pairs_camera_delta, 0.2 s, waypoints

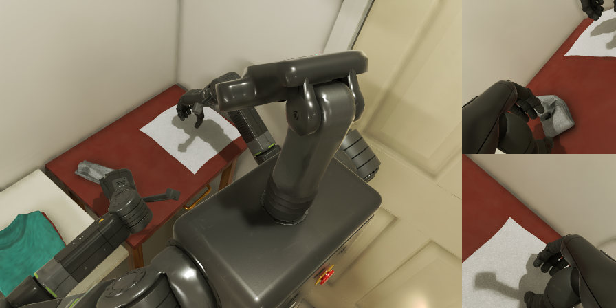R -131 -107 1187, -14 63 76, -80 -53 29, 38, tips 15 20 124, 21 73 126, 4 73 125, -13 74 122, -27 75 109. L -280 104 981, -25 41 88, 35 88 -31, 37, tips 15 -21 125, 21 -73 125, 4 -72 125, -12 -73 122, -27 -75 109. Base. Camera 1699, 14 -63 -76

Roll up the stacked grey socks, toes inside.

R: position x=+0 y=+0 z=+0 grip=-1 thumb thumb_x=+0 thumb_y=+0 thumb_z=+0 index index_x=+0 index_y=+0 index_z=+0 middle middle_x=+0 middle_y=+1 middle_z=+1 ring ring_x=+0 ring_y=+0 ring_z=+0 little little_x=+0 little_y=+0 little_z=+0 | L: position x=-2 y=+3 z=+18 rotation rx=+4.9 ry=-0.7 rz=+2.8 grip=+1 thumb thumb_x=+0 thumb_y=+0 thumb_z=+0 ring ring_x=+0 ring_y=+0 ring_z=+0 little little_x=+0 little_y=+0 little_z=+0 | base forward=+0 left=+0 turn_left=+0.0
